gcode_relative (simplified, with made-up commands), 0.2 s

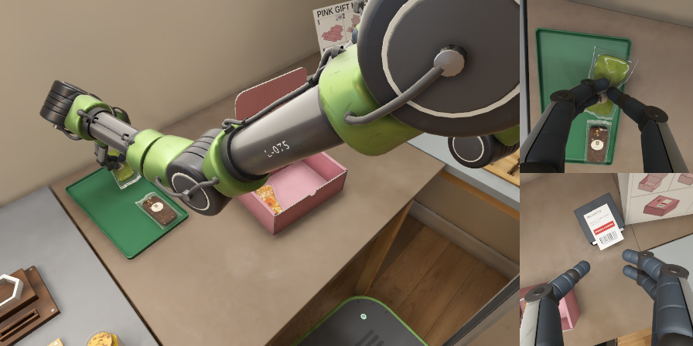R 506 -229 238, 41 -8 -91, -17 -98 0, 42, tips 0 -30 145, 12 29 146, -12 29 146. L 702 361 82, 21 4 -98, 18 -98 0, 3, tips 0 9 145, 12 -5 147, -12 -17 146. Base. Camera -15 476 692, 55 -43 -72, -61 -79 1

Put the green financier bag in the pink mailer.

T1 G91 G1 X0.0 Y0.0 Z0.0 A0.0 B0.0 C0.0 S42.7
T2 G91 G1 X-46.5 Y-12.7 Z9.1 A0.2 B-2.3 C-1.6 S0.0
